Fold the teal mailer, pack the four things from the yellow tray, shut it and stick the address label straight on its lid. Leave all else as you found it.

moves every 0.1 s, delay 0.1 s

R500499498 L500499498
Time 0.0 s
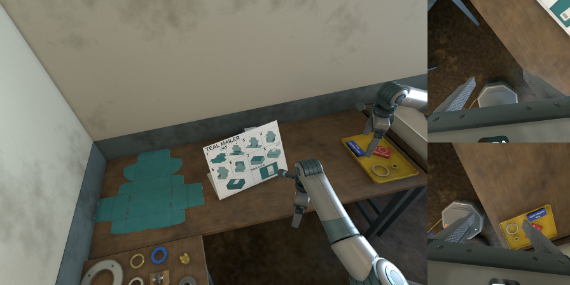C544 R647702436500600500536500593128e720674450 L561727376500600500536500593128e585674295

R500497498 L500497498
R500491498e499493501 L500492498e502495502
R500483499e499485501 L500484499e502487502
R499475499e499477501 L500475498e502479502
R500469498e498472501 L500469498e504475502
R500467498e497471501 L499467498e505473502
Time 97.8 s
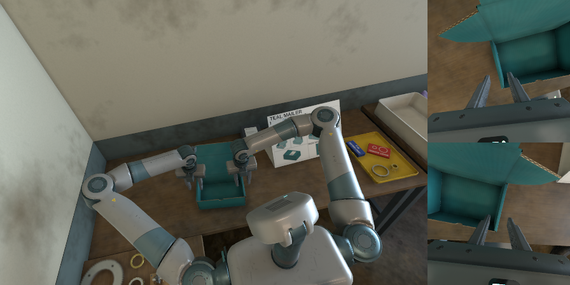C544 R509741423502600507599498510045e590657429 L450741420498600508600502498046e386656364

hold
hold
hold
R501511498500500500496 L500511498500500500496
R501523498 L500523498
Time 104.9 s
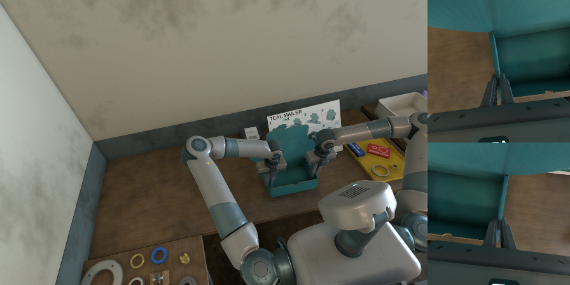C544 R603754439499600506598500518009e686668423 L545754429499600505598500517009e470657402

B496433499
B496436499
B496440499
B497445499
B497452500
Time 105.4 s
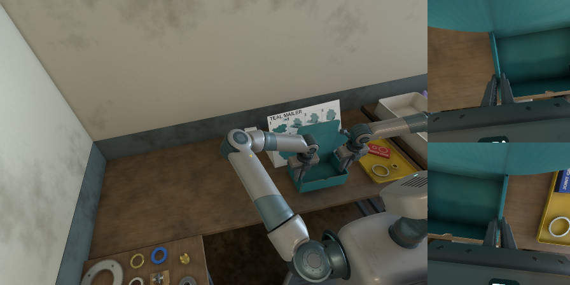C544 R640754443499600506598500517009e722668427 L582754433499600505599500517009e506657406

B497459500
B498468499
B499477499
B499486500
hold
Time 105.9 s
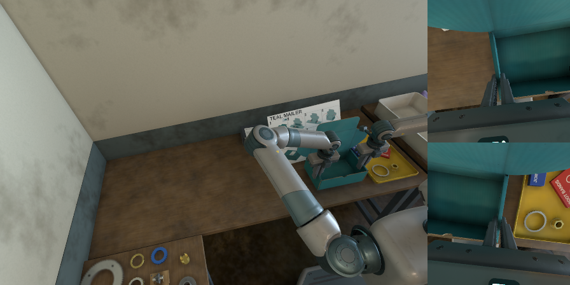C544 R661754445499600506599500517009e744668429 L603754435499600505599501517009e527657409

hold
hold
hold
hold
hold
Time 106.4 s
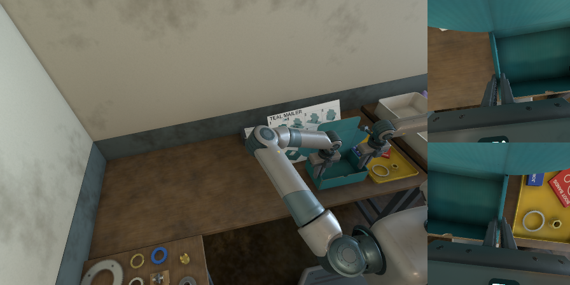C544 R661754445499600506599500517009e744668429 L603754435499600505599500517009e528657409

hold
hold
hold
E488501
E463503
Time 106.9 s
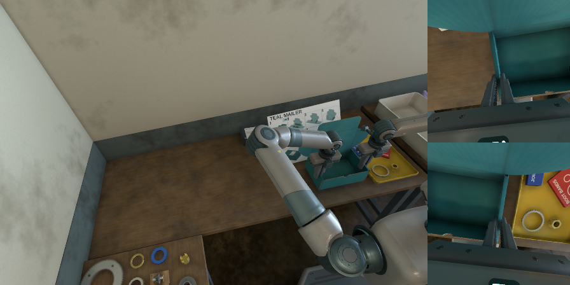C544 R661754445499600506599500517009e744668429 L603754435499600505599500517009e528657409

E435505
E420507
E427507
E452504
hold
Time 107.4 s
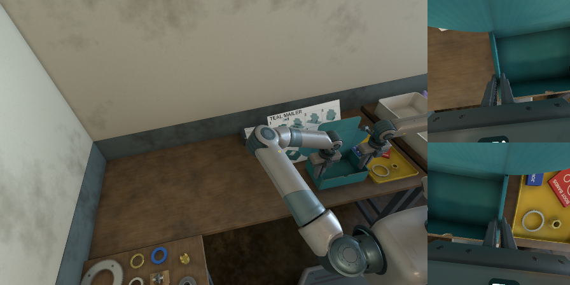C544 R661754445499600506599500517009e744668429 L603754435499600505599500517009e528657409

hold
hold
hold
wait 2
R490502497 L490502498
R481505496 L481505496501500500500
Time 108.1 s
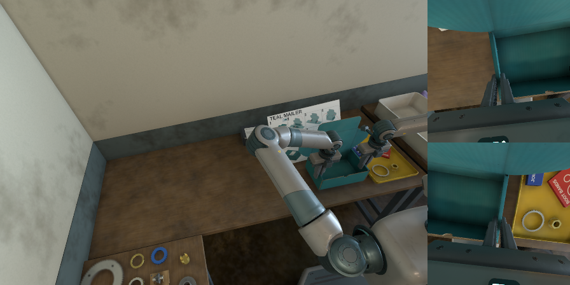C544 R661754445499600506599500517009e743668429 L603754435499600505599500517009e527657409

R477510495 L477510496
R480512496 L480512496
R488510496 L488509498
L495505498
R499501498
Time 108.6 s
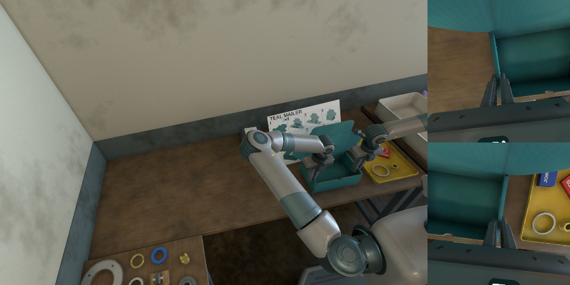C544 R654758444499600506599500517009e737670433 L596758434499600505599500517009e521660406

hold
hold
hold
R499499499500500500525 L500499500500500500525
hold
L500499499
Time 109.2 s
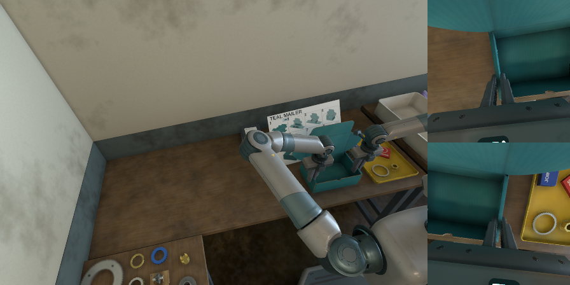C544 R654758444499600506599500517023e737670433 L596758434499600505599500517023e521660406

hold
R500497499 L500497498
R500493499 L500493499
R500482499 L500482499
R500466499 L499466499
R502457500500502500500e503475492 L495454497e493474486
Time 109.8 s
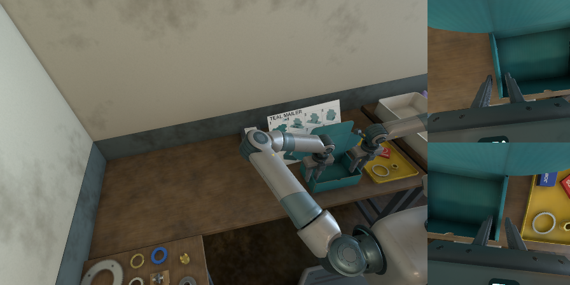C544 R654756444499600506599500517034e737669433 L596756434499600505599500517034e521659406

R506457501500506500500 L488448494e486471480
R511467502499512500505 L475455489499500500503e475478475
R514479504499517500500 L460469483498500499500e462489469
R517489506499521500500 L448483479497500499505
R518495507499523500500 L443490477496500500500
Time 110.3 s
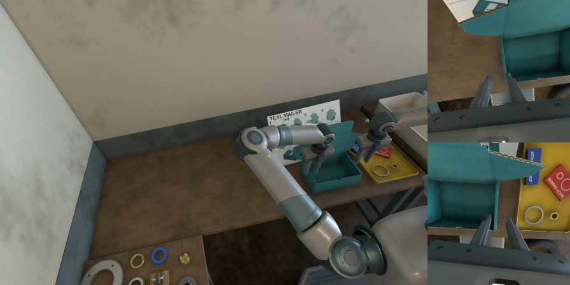C544 R657741445499600505600500506039e740660429 L589738431499600505599500517037e513649397

R519497506499523500505 L447492478
R520498506499523500500 L455493481497500500500
R521498506499524500503 L469496486
R521498506499524501500 L483497492
R520497507499524501503 L494499496
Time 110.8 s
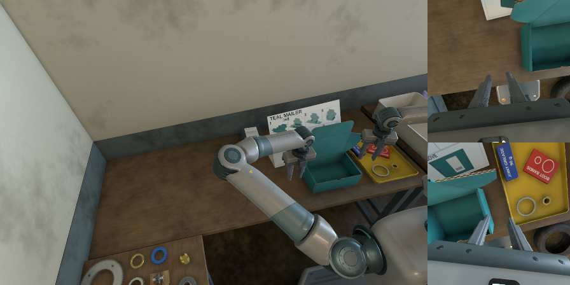C544 R665740448500600503596500472047e746661426 L569735422501600501599499517039e495652381

R520498507499523501500e512500491 L499499498
R520498507499523500503
R519498508499523500500
R518498508499523500500
R518499509500523500500
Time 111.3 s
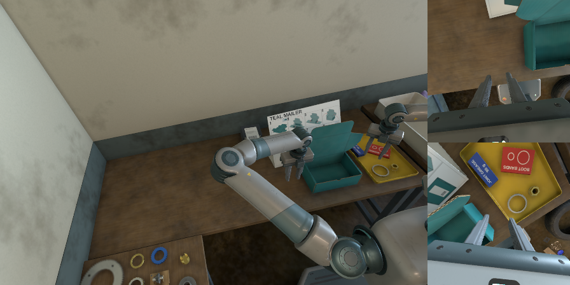C544 R673739452500600501580501441053e752661422 L567735421500600500599500517039e494652379

R518499509500523500506
R518500510500523500500
R519500511499523500503e507502495
R519501513500523500500e506501495
R520501514500524500504e506501495 Le502497501
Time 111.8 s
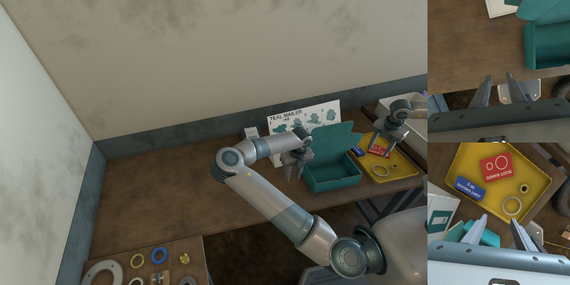C544 R681739457500600500556500417062e756662419 L567735421500600500599500517039e494652380

R519502515500524500500e506503496
R519502516500523500503e505503497
R519503517500523500500e502503499
R518503518501523500504
R517503519501523500500
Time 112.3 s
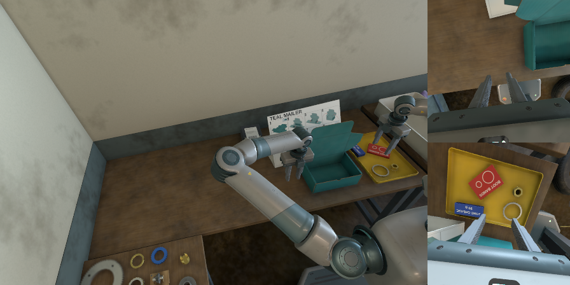C544 R689741464500600499524500403069e759663417 L567735421500600500599500517039e495651379

R517503519501523500503
R517504519500523500500
R517504519500523499504
R517504519500523499500
R517504519501523499504
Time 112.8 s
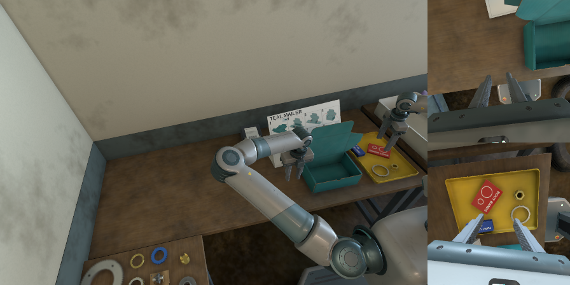C544 R697743473500600499486499401080e759665417 L567735421500600500599500517039e495651379

R517504519501524500500e497501503
R517504519501524500503
R517503519501523500500
R514502515501519500500
R509501509
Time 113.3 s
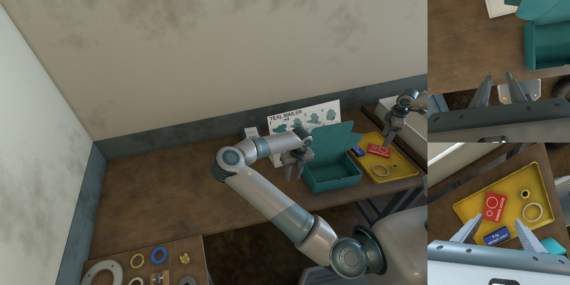C544 R703745481500600500456500410087e759665418 L567735421500600500599500517039e495651379

hold
hold
hold
hold
R500516499
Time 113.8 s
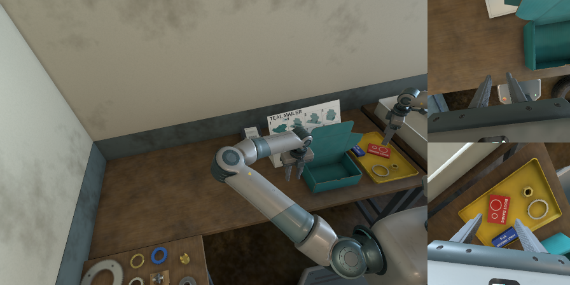C544 R705745484500600500447500415087e759666418 L567735421500600500599500517039e495651379

R501534500
R503552500499499500500
R503557501e494524511
R502551500500499500500
R500540500
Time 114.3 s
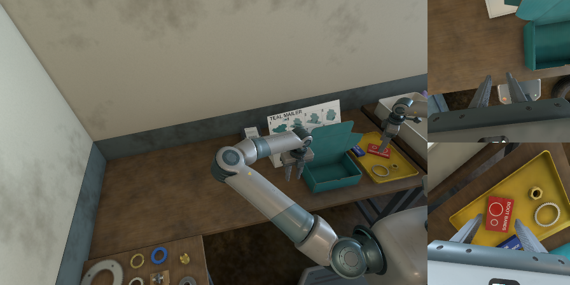C544 R706765484500600499448499414087e758674421 L567735421500600500599500517039e494651379

R500523499
hold
R500502499
R500500499500500500497
hold
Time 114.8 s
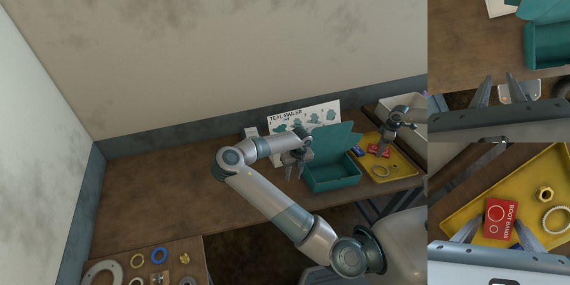C544 R706771484500600500448500414087e758677421 L567735421500600500599500517039e494651379

R499499499500500500497
hold
R500498499500500500497
R500498499
R500498499500500500497
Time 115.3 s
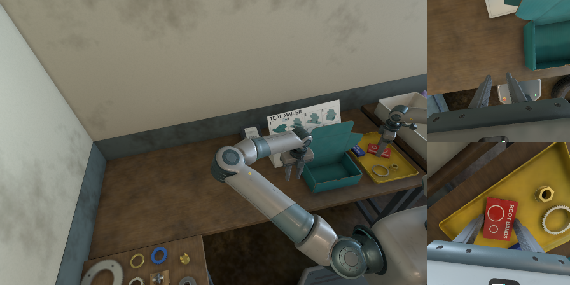C544 R706771484500600500448500414078e757677421 L567735421500600500599500517039e494651379

hold
R500499499500500500497
hold
R500499499501500500497
hold
R500498499
R500491499
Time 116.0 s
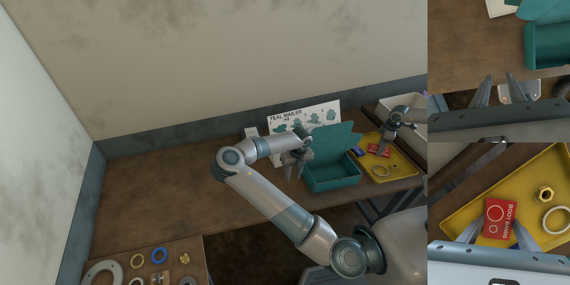C544 R706771484500600500449500414074e758677421 L567735421500600500599500517039e494651379

R499481499500500500497
R499470499
R499465499
R499473499
hold
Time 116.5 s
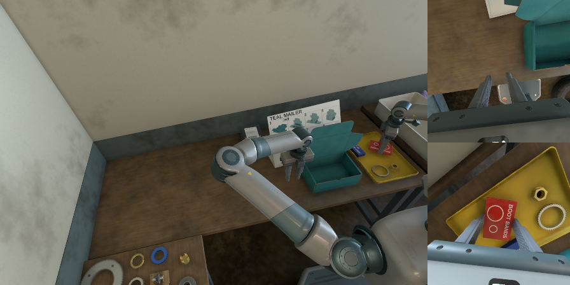C544 R706763484500600500449500414074e759674420 L567735421500600500599500517039e494651379

R500495499
hold
hold
hold
R498494497500492499500
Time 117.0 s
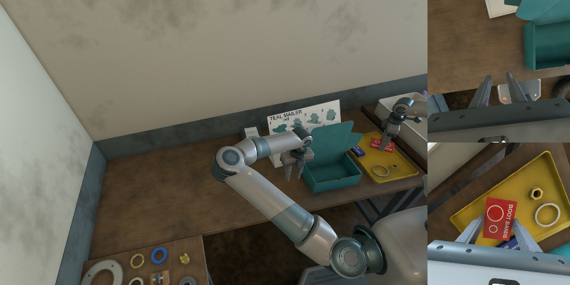C544 R706759484500600500449500414074e759672420 L567735421500600500599500517039e494651379

R496489495500484499500
R494484494500479500500e498493500
R494483493500477500500e499492499
R494483492500477500500
R494484492500476500500
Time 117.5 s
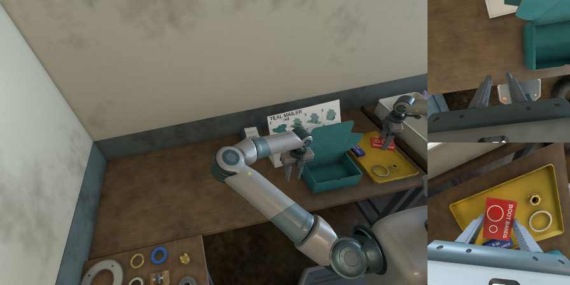C544 R705755483500600500471500404074e759670419 L567735421500600500599500517039e494651379

R494484492499477500500
R494484492499477500500
R493485492499477500500
R493486491500476500500
R492487491500476500500
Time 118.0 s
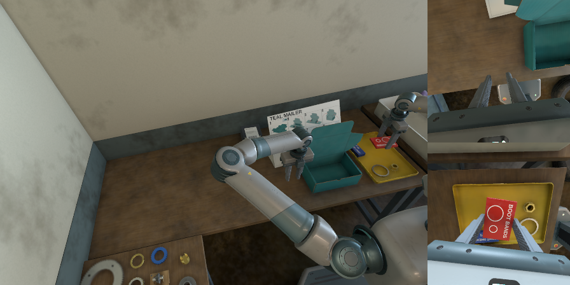C544 R702749480501600500505500400074e759668418 L567735421500600500599500517039e494651379

R492488490500476500500
R492489490500477500500e499494499
R492489490500477500500
R491490489500477500500
R491491489499477500500
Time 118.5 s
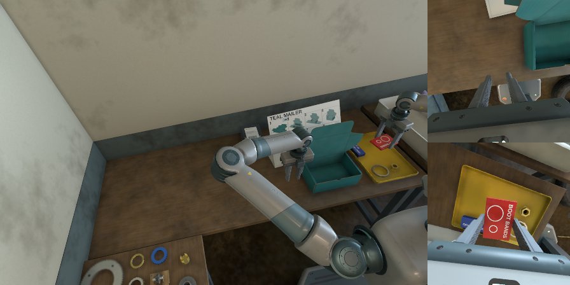C544 R699744476501600500539500408074e760666417 L567735421500600500599500517039e494651379

R491492488499476500500
R491492489500476500500
R490493488500476500500
R490494487500477500500
R489494487500477500500
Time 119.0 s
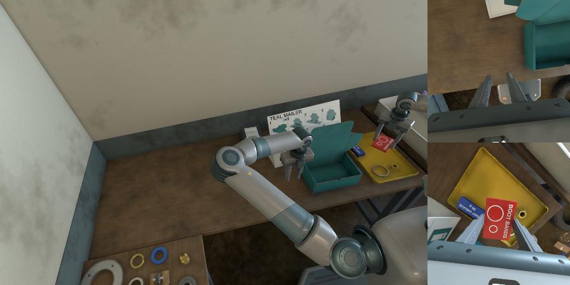C544 R695741471501600500569500427074e760666417 L567735421500600500599500517039e494651379

R489495487500477500500e498497501
R489496487500477500500e497497502
R488497486499476500500e497497502
R488497486499476500500
R487497487499476500500
